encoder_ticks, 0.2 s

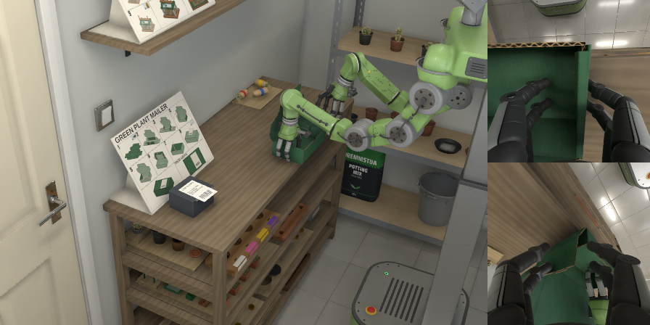R joints -2 -19 59 84 143 129 0, 523 -145 114, 35 17 -92, -73 67 -15, 56, tips 18 -36 146, 18 36 146, -18 42 147, -18 -36 146. L joints -12 22 27 54 137 129 50, 591 75 18, 0 -6 -100, 11 99 -6, 51, tips 19 30 147, 18 -36 148, -18 -35 148, -18 30 147. Torso joints 742. Base. Camera -119 1998 1306, 36 -76 -55, -90 -44 2
2029,1833,2724,3000,3672,3521,2047,56,18,-36,146,18,36,146,-18,42,147,-18,-36,146,1911,2303,2360,2662,3604,3518,2616,51,19,30,147,18,-36,148,-18,-35,148,-18,30,147,742,0,0,2048

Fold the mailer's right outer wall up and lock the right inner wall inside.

2028,1833,2722,3000,3672,3518,2048,56,18,-36,146,18,36,147,-18,38,147,-18,-37,147,1907,2301,2356,2662,3599,3509,2625,48,19,30,147,18,-33,148,-18,-30,147,-18,30,147,742,0,0,2048
